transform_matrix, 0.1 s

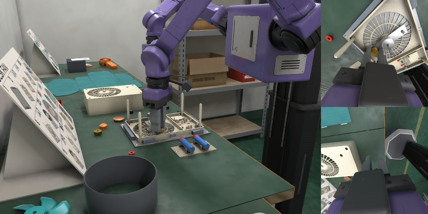R 428 -199 917, 0 0 -100, -97 -26 0, 22. L 480 197 837, 0 0 -100, -62 -79 0, 22. Base. Camera 606 964 1163, -16 -93 -32, -98 17 -1
right matrix: 0.257 -0.966 0.000 0.428 -0.966 -0.257 -0.002 -0.199 0.002 0.001 -1.000 0.917; gripper: 0.022
left matrix: 0.788 -0.615 0.003 0.480 -0.615 -0.788 0.003 0.197 0.000 -0.004 -1.000 0.837; gripper: 0.022
base: 0.000 0.000 0.000

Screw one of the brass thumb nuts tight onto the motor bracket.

right matrix: 0.257 -0.966 0.000 0.428 -0.966 -0.257 -0.003 -0.199 0.003 0.001 -1.000 0.918
left matrix: 0.285 -0.959 0.001 0.479 -0.959 -0.285 0.002 0.197 -0.002 -0.001 -1.000 0.838; gripper: 0.016
